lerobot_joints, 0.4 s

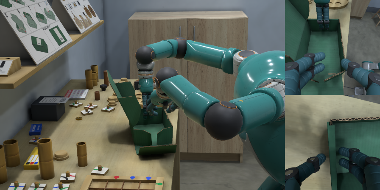R joints 117 64 -70 107 101 -90 -32, 500 -121 47, -2 8 -100, -20 98 8, 23, tips 0 -21 145, 12 19 147, -12 19 147. L joints 97 89 -48 130 -62 50 -111, 432 82 131, 11 -73 -67, -99 -13 -1, 29, tips 0 24 145, 12 -21 147, -12 -22 146. Torso joints 315. Base. Camera 368 1558 635, 8 -95 -29, -100 -8 -3
{"right_j1.pos": 117.3, "right_j2.pos": 64.3, "right_j3.pos": -69.8, "right_j4.pos": 106.5, "right_j5.pos": 100.7, "right_j6.pos": -90.1, "right_j7.pos": -31.9, "right_grip.pos": 19, "right_thumb_x.pos": 0.0, "right_thumb_y.pos": -21.3, "right_thumb_z.pos": 145.5, "right_index_x.pos": 11.5, "right_index_y.pos": 19.2, "right_index_z.pos": 146.7, "right_middle_x.pos": -11.5, "right_middle_y.pos": 19.2, "right_middle_z.pos": 146.8, "left_j1.pos": 97.1, "left_j2.pos": 89.2, "left_j3.pos": -47.6, "left_j4.pos": 129.6, "left_j5.pos": -62.1, "left_j6.pos": 50.5, "left_j7.pos": -110.7, "left_grip.pos": 23, "left_thumb_x.pos": 0.0, "left_thumb_y.pos": 24.2, "left_thumb_z.pos": 145.2, "left_index_x.pos": 11.5, "left_index_y.pos": -21.4, "left_index_z.pos": 146.6, "left_middle_x.pos": -11.5, "left_middle_y.pos": -22.0, "left_middle_z.pos": 146.3, "t1.pos": 314.9, "forward.pos": 0.0, "left.pos": 0.0, "turn_left.pos": 0.0}

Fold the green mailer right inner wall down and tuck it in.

{"right_j1.pos": 118.6, "right_j2.pos": 64.7, "right_j3.pos": -71.6, "right_j4.pos": 106.7, "right_j5.pos": 101.2, "right_j6.pos": -88.9, "right_j7.pos": -32.1, "right_grip.pos": 8, "right_thumb_x.pos": 0.0, "right_thumb_y.pos": -13.9, "right_thumb_z.pos": 145.4, "right_index_x.pos": 11.5, "right_index_y.pos": 11.9, "right_index_z.pos": 146.7, "right_middle_x.pos": -11.5, "right_middle_y.pos": 11.3, "right_middle_z.pos": 146.8, "left_j1.pos": 92.5, "left_j2.pos": 96.1, "left_j3.pos": -48.0, "left_j4.pos": 116.5, "left_j5.pos": -46.3, "left_j6.pos": 60.5, "left_j7.pos": -126.3, "left_grip.pos": 24, "left_thumb_x.pos": 0.0, "left_thumb_y.pos": 24.1, "left_thumb_z.pos": 146.1, "left_index_x.pos": 11.5, "left_index_y.pos": -23.2, "left_index_z.pos": 146.5, "left_middle_x.pos": -11.5, "left_middle_y.pos": -23.4, "left_middle_z.pos": 146.2, "t1.pos": 313.0, "forward.pos": 0.0, "left.pos": 0.1, "turn_left.pos": 0.0}
